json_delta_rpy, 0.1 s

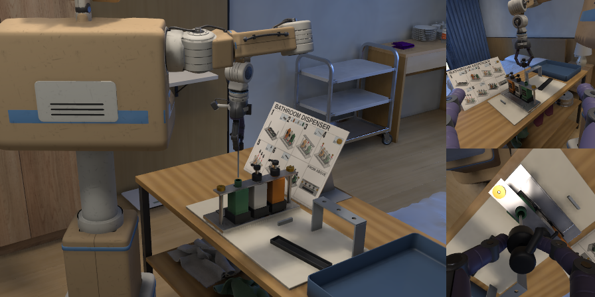R 280 -385 1110, 0 0 -100, 97 -23 0, 27, tips 0 -21 145, 0 23 146. L 364 152 1260, -13 -99 -7, -99 14 -7, 126, tips 0 75 146, 0 -74 147. Base. Camera -1429 -368 1784, 93 2 -37, 2 -100 0

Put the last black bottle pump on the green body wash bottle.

{"right": {"position": {"x": -0.6, "y": 0.0, "z": -6.3}, "rotation": {"roll": -0.5, "pitch": 0.2, "yaw": -2.1}, "grip": 0.10}}
